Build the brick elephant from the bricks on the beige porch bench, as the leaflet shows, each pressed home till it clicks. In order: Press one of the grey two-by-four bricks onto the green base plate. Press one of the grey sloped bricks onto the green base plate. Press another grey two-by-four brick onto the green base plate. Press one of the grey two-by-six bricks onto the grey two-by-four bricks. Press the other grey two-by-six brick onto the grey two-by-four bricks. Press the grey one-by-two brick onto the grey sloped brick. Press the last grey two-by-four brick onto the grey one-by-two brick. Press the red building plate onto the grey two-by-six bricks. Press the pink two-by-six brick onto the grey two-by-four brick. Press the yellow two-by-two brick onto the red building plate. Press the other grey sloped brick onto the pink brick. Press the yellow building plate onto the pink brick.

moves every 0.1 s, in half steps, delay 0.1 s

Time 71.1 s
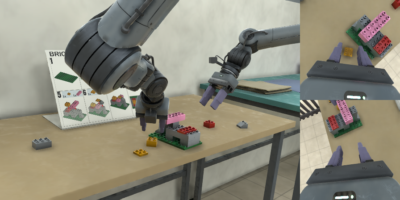C513 R558567526447579469451500587048e656490511 L507579489509580560599500486047e481513374

R584518556500518500500
R582520555500518500500
R583522553500516502500
R579524549500516502500
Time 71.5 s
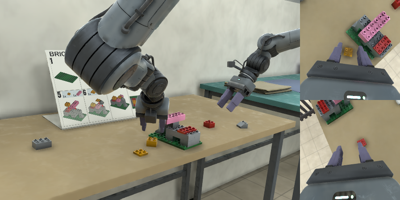C513 R579571539442579478464500593048e669484508 L507579489509580560599500486047e481513374

R570524545500516502500
R555526535500512500500
R540524527500508500500
R524518516500506500500
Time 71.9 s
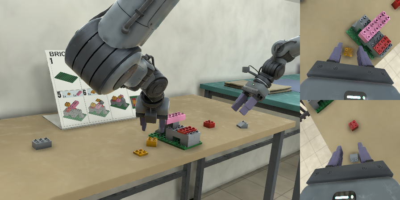C513 R593577548440578483474500597048e672482507 L507579489509580560599500486047e481513374

R511514508
hold
R500502500
hold
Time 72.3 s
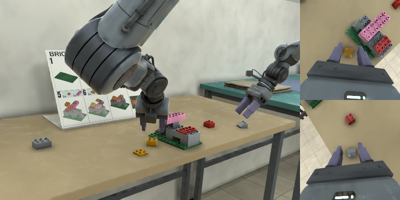C513 R595579549439578485476500597048e672483507 L507579489508580559599500486047e481513374

R500500500
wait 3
R498498500
hold
hold
